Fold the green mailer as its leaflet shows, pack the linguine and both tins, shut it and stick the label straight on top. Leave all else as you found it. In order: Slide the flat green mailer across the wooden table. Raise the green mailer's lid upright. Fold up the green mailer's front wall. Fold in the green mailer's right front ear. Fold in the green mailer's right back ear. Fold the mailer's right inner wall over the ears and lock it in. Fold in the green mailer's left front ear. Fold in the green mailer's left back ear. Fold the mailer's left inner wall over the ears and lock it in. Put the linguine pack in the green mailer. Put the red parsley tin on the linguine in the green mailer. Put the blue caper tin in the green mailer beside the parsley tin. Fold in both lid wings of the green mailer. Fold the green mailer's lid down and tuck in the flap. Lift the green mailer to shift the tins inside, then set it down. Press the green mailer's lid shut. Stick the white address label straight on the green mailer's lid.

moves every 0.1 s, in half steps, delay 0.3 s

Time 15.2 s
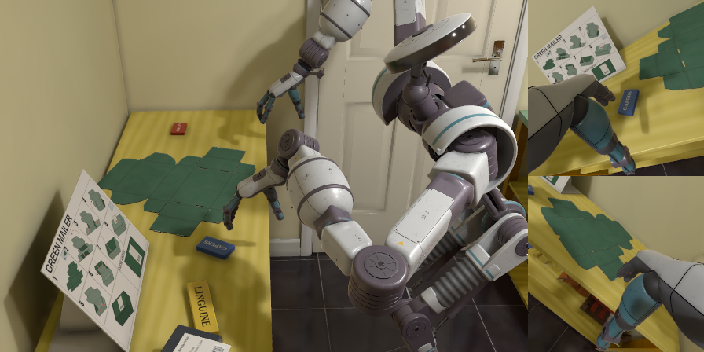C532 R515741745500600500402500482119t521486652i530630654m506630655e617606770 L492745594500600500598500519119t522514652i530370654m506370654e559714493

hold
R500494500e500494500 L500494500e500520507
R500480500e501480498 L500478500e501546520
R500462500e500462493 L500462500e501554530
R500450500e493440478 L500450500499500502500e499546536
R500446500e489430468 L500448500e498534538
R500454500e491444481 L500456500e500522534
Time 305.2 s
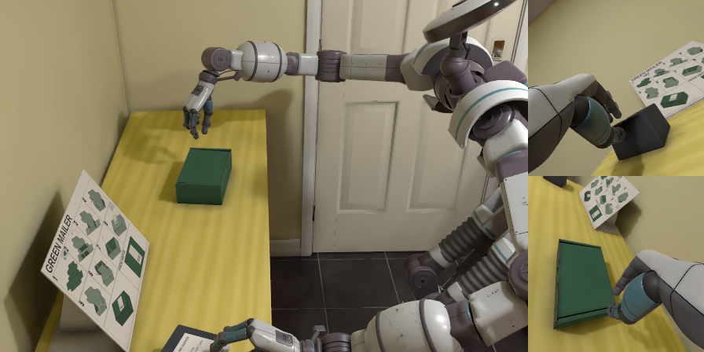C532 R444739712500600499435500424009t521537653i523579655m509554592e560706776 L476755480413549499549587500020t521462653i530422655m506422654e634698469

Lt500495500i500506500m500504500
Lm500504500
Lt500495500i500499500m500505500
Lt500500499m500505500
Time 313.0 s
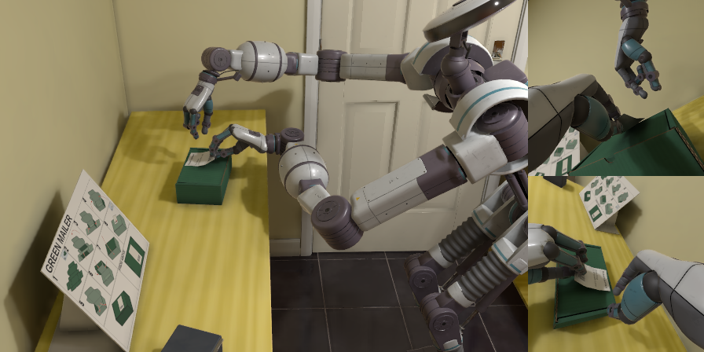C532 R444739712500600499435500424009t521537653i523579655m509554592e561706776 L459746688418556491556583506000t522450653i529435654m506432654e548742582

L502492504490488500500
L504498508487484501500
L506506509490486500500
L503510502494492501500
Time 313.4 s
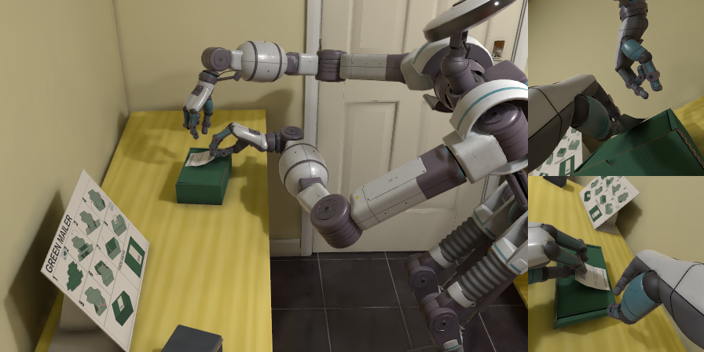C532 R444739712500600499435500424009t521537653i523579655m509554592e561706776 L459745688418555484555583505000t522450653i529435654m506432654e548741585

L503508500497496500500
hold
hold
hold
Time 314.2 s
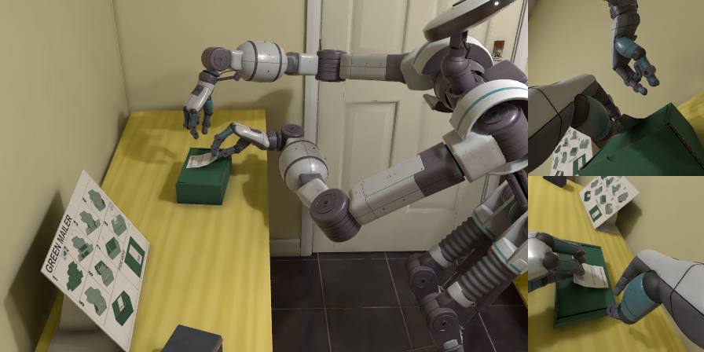C532 R444739711500600499435500424009t521537653i523579655m509554592e560706775 L460746689419554477555584505000t522450653i529435654m506432654e548741590

R490520424502498501500e471508465 L506510499e498500499
R490522431e473506469 L506510499
R495528455
R502532477 L502502501
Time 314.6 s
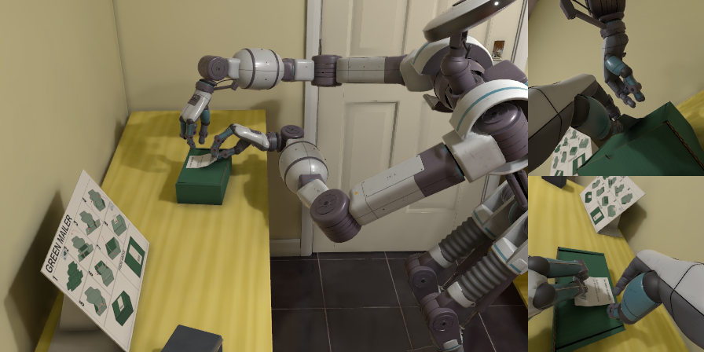C532 R442743696500600500435500424009t521537653i523579655m509554592e555709768 L460747689419554477555584505000t522450653i529435654m506432654e548742590

R502526494
R501520498
R500516500
R500516500
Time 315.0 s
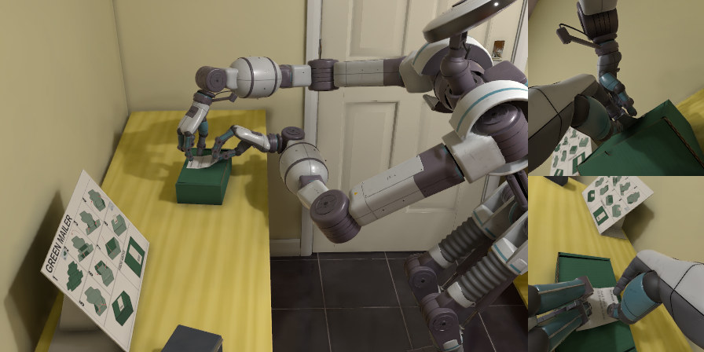C532 R441749690500600500436500423009t521537653i523579655m509554592e553711766 L460748689419554477555584505000t522450653i529435654m506432654e548742590

R500516500
R500518500
R500520500
Rt501500500
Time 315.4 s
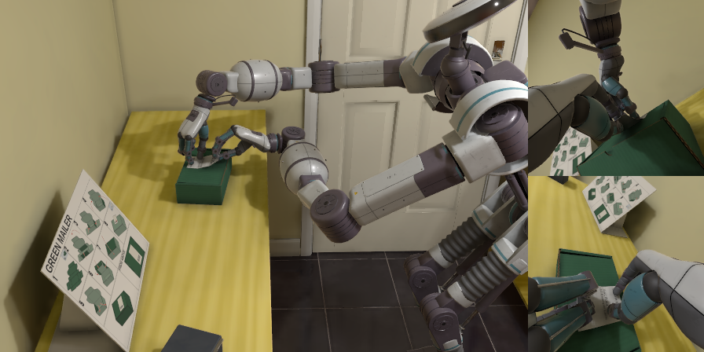C532 R441751690500600500436500423008t521537653i523579655m509554592e553712765 L461748689419554477555584505000t522450653i529435654m506432654e548742590

hold
hold
Lt501495498i500505498m500503498
L497500500t500499500i500501500m500501500
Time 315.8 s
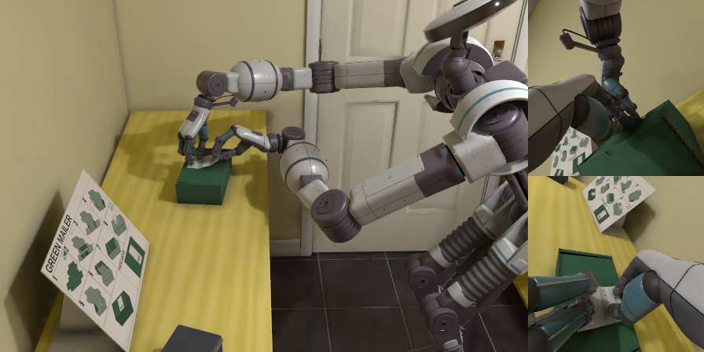C532 R441751690499600500436499423008t521538653i523578655m509554592e553713765 L461748689419554477555584505000t522450653i529435654m506432654e548742590

Rt502500500 Lt500501500i500499500m500499500
Lt500501500
Ri500501500 Lt500501500i500499500m500499500
Lt500501500i500498500m500498500
Lt500505500i500495500m500495500
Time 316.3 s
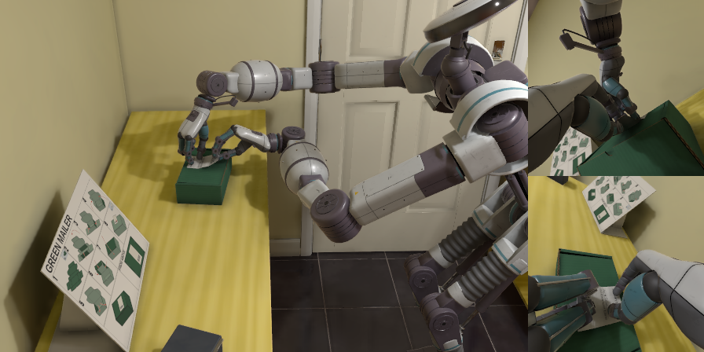C532 R441751690499600499436499423008t521538653i523578655m509554592e553713765 L461748689419554477555584505000t521452653i529434655m506431654e548742590

Lt500509500i500491500m500493500
Rt503500500 Lt500510500i500492500m500495500
Lt500508499
Lt500505499
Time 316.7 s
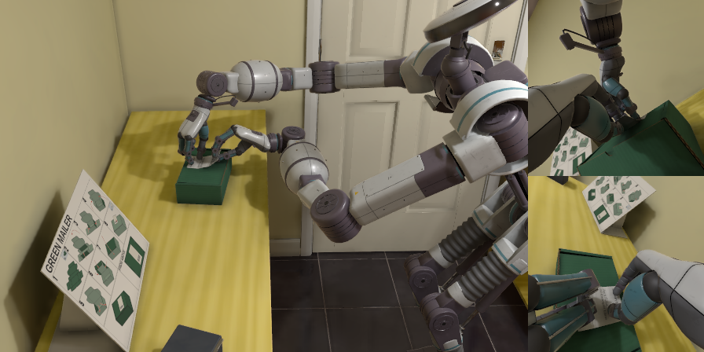C532 R441752690499600499436499423008t521538653i523578655m509554592e553713765 L461748689419554477555584505005t521455653i529431654m506428654e548742590

Rt502501500
Rt501504499i500497499m500500499 Lt500501500
Rt501508498i501494498m500500496 L499500502t500499500
Rt501509498i501492498 Lt500498501
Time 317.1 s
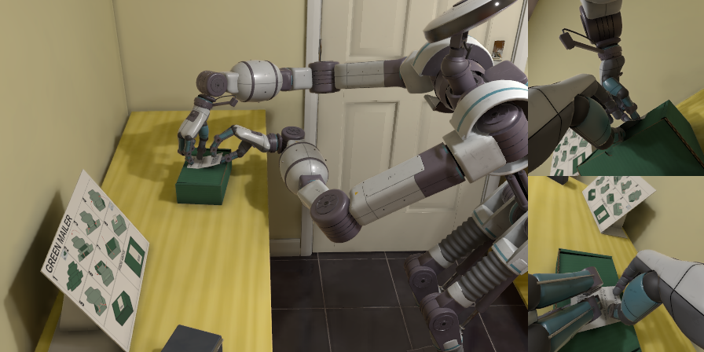C532 R441752690499600499436499423008t521537653i524578654m509554592e553713765 L460748689419554477555584505020t521464653i530424654m506424654e548742590

Rt501508498i501492498m500500496 L497500500
Rt501507498i501492498m500500496 Lt500497501
Rt500503499i500495499m500500496
Rt500500501i500499500m500500496 Lt500498500
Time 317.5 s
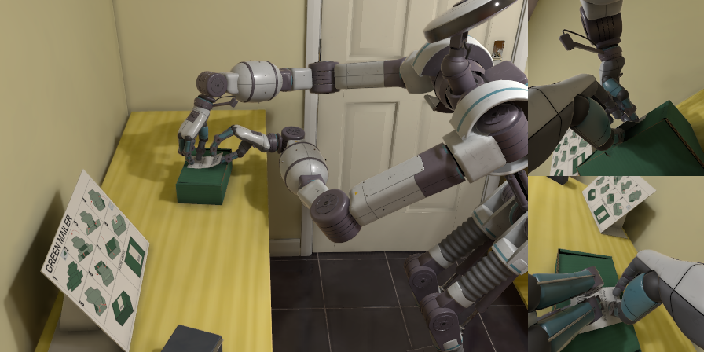C532 R441752689499600499436499423000t522545651i524573653m509554589e554713765 L460748689419554477555584505019t521464653i530424654m506424654e548742590

Rt498489503i498510503m500500503
Rt499488504i498513504 Lt499499500
Rt499486503i498514504
Rt499487503i498514504m500500503
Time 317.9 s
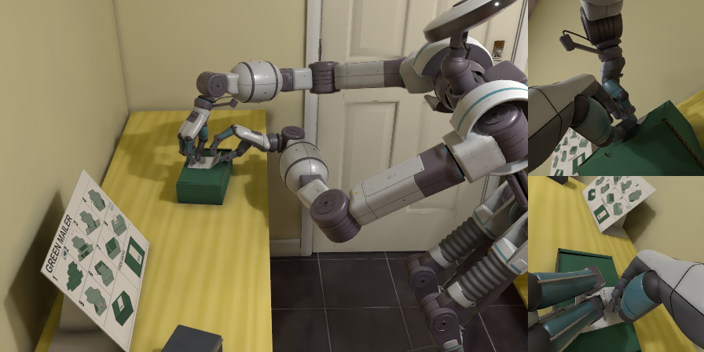C532 R441752689499600499436499423000t523549650i525569652m509554584e554713765 L460748689419554477555584505017t522461654i530424654m506424654e548742590

Rt499489502i498513503m499500503 L496502502
Ri498513503 Lt499498499
Rt499493501i498512502m500500503
Ri498512502 L497504500
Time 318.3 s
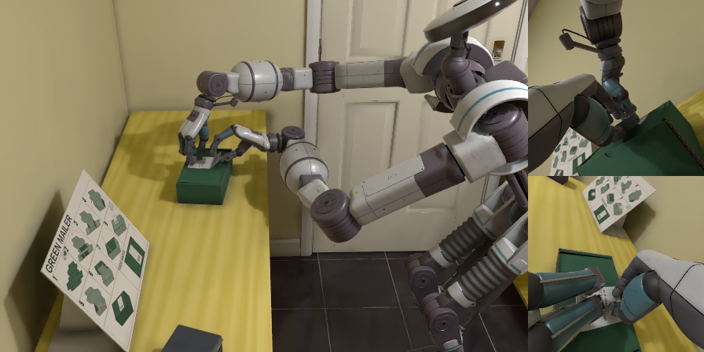C532 R441752690499600499436499423006t522538653i524575654m509554589e554713765 L460748689419554477555584505016t522461654i530424654m506424654e548742590

Rt500495501
Rt500497500
Ri498511501 L502502501
Rt500498500 L504502501t500500499
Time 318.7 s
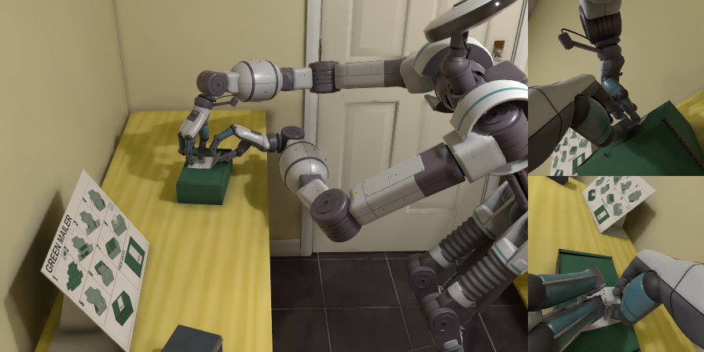C532 R441751690499600499436499423011t521535654i523578655m509554593e554713765 L460748689419554477555584505015t521460653i530424654m506424654e548742591

Rt500500501 L506502499t500500499
L507502500t500499500
Rt500501500i498508501 L510500500
Rt500501500i499505501 L510500500t499497500
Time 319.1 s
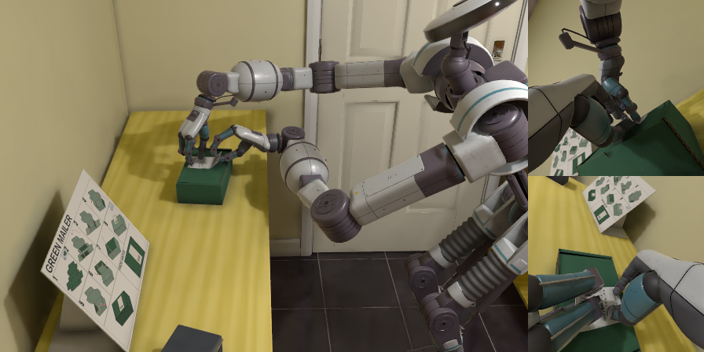C532 R441751690499600499436499423013t521534653i523580655m509554593e554713765 L461748689419554477555584505017t521462653i530424654m506424654e548742590

R500520500501500498500t500502500i499504501 L513500499t499496499
R499520502t500503500i499503501 L516500502
Ri499503501 L519498501
Rt499504499i499502501 L517500500t500499500
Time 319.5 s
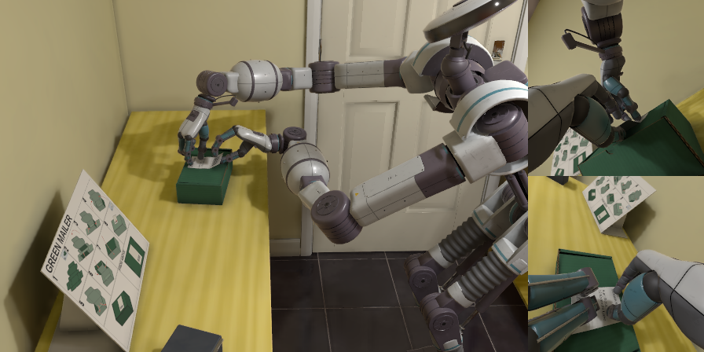C532 R441751689499600499436499423014t521534654i523583655m509554593e553713765 L462748689419554477555584505018t522462654i530424654m506424654e549743590

L511504498t500501500e500498497
Rt500503499i500501501 L510504500
Rt500500499i499501500 L506502499
Rt500499500
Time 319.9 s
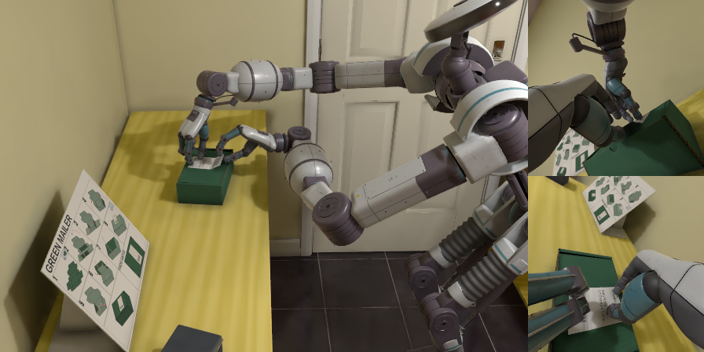C532 R441751689499600499436499423010t521537654i523581656m509554593e554713765 L466748689419554477555584505015t521459653i530424654m506424654e549744589

Ri499501500
hold
Ri499500500
hold
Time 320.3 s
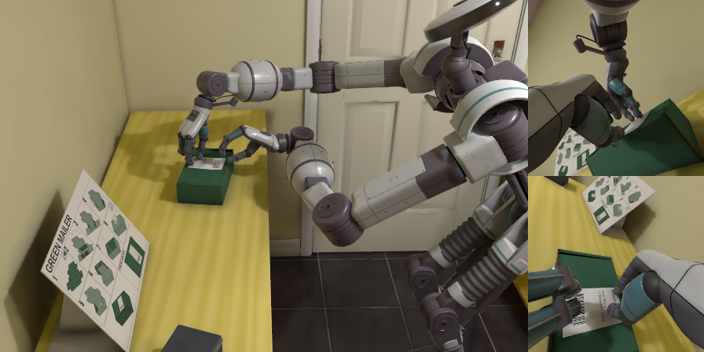C532 R441751689499600499436498423009t521538653i523581655m509554593e554713765 L468748688419554477555584505016t521460653i530424654m506424654e550744588

R500514503i500499500 L506498499t500504500i500496500m500496500
R500504503 L522490496t500507500i500492500m500492500
R510498502 L531482480502502497500t500510500i500489500m500489500
R530498499503502500500i500498500 L528478454506506492500t500511500i500488500m500489500e501500440
R544498497501504498500i500498499 L518478429508510489500t500512500i500489500m500489500e503496412
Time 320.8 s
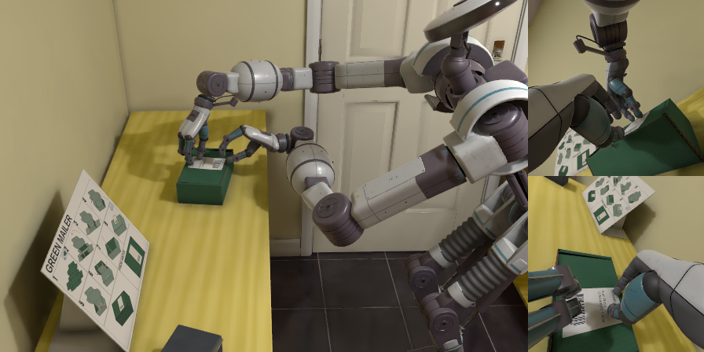C532 R441751689499600499436498423010t521537653i523581655m509554593e554713765 L469747688419554477555584505019t521462653i530423654m506422654e550744588

R549498496501504498500 L510480419509512487500t500512500i500489500m500489500e508496398
R537500497 L504484415510512485500t500509500i500492500m500491500e515494396
R518508498 L501486415510512485500e518492395
R503512500 L501484415512512486500e522488396
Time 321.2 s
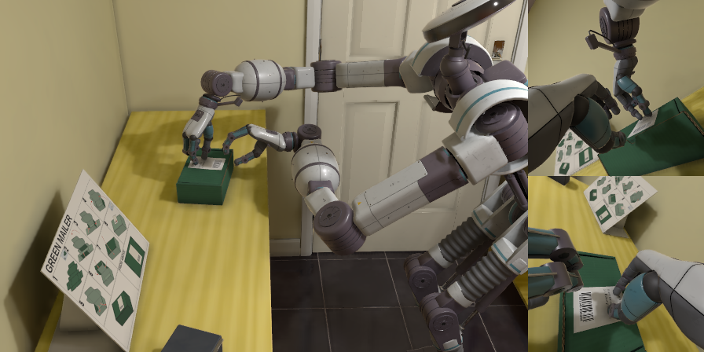C532 R449751689500600500434500425008t521537653i523578655m509554593e558713771 L474743676422561485561579505050t521477653i530407654m506407654e551744571

R500516500 L501486415510512485500e528486395
R502508501 L501484415509512487500e531480397
R504500501i500502501 L501484415510512485500e534478397
R518496498t501500500 L501486415510512485500e538474397
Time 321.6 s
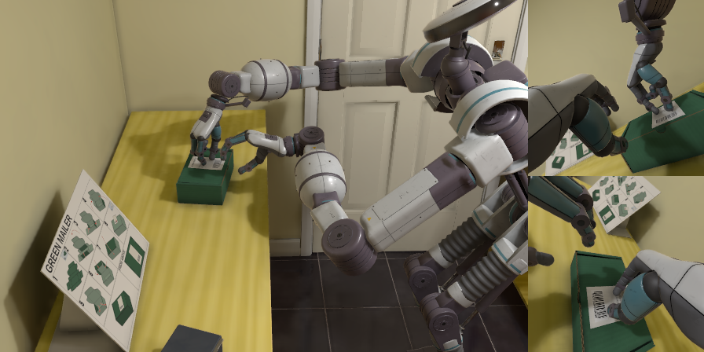C532 R451752689500600500434500425008t521537653i524577654m509554593e560713772 L475740660427569496568573505059t521482653i530402654m506402654e555742548

R542496496 L501484415512514486500e543468398
R548500495 L503482419511512488500e545466405
R530506496i500499500 L503484426509512487500e543466415
R507510500 L501488437508510489500e538468429
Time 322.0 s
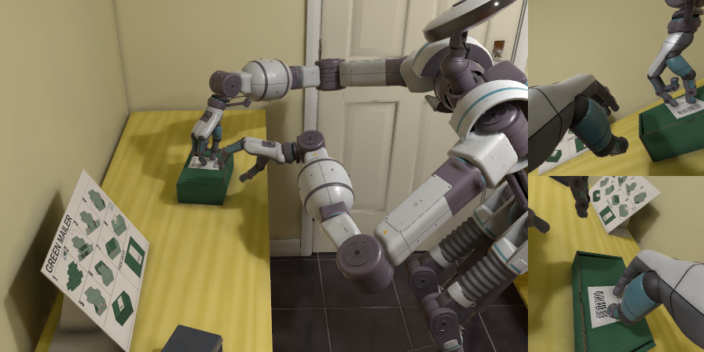C532 R454752688500600500434500425009t521537653i523579655m509554593e562713775 L476737643435576508576565504060t521482653i530402654m506401654e563736527

R499516502 L500494448507508490500e533472443
R499514502 L500496466505504493500
Rt500501500 L499498484502502497500
R499514502
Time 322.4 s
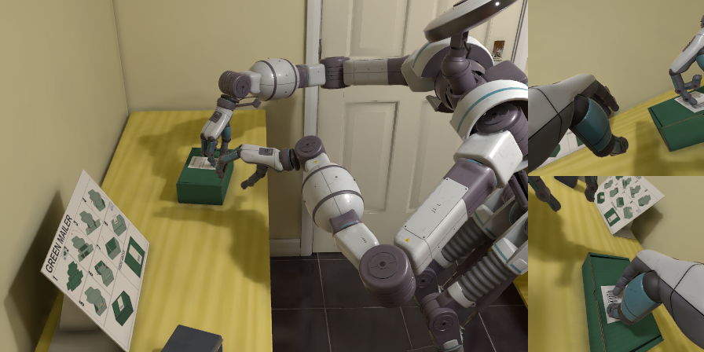C532 R460752688500600500434500425008t522537653i524578655m509554593e564713777 L477734628443580518581558501060t521482653i530402654m506401654e572729511

Ri500501500
hold
Ri499502500
R500508503t500499500i499504500
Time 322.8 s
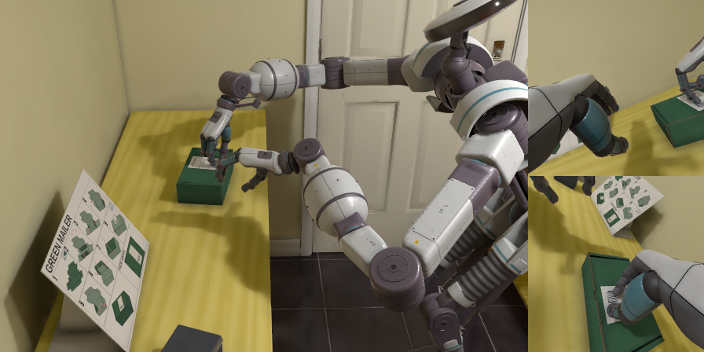C532 R460752688499600499434499425008t522538653i524577655m509554593e564713776 L477733625445581520583556501060t521482653i530402654m506401654e573728509

R501484506t499495500i498508500
R501456513t500491500i498512500
R503426531t500489500i498511500
R509416553t501488500i499510500e515458528
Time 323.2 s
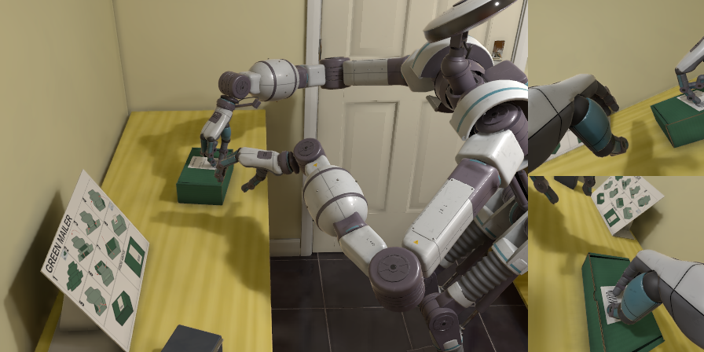C532 R460751688500600500434500425010t521537653i523581655m509554593e564713777 L477734625445581520583556501060t521482653i530402654m506401654e573728509

R512428580t500489500i499509500e530456541
R515454596t500491500i500507500
R516474606i500504500
R513480610
